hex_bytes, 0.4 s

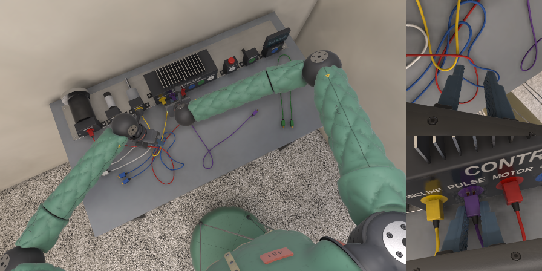R -123 1098 478, -29 73 62, 90 0 43, 17. L -182 1031 256, 38 92 -7, 90 -39 -17, 28. Base. Camera 1141, 1 96 27, 100 -1 0

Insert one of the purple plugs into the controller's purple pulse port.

8577FF86F800800800FFF7FD8057FF800800800BF5800800800
